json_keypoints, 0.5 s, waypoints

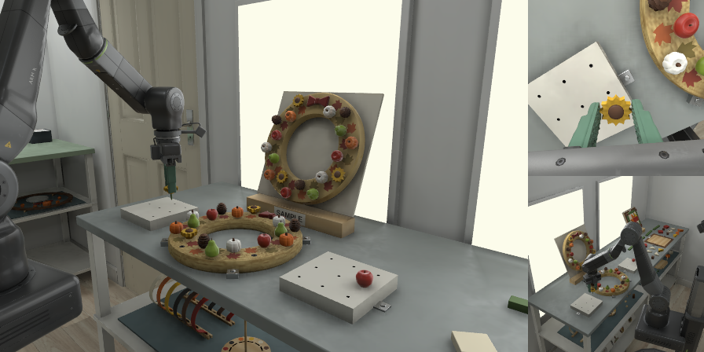R 516 -47 104, 0 0 -100, -63 -78 0, 36. Base. Camera -280 -783 384, 85 48 -23, 49 -87 0
{"arm": {"points": [516.2, -47.1, 223.7, 533.4, -25.2, 103.7, 498.1, -69.1, 103.8]}, "base": [0.0, 0.0, 0.000]}

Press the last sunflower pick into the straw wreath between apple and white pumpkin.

{"arm": {"points": [449.4, -221.9, 234.8, 463.7, -204.3, 114.7, 434.5, -240.5, 114.9]}}
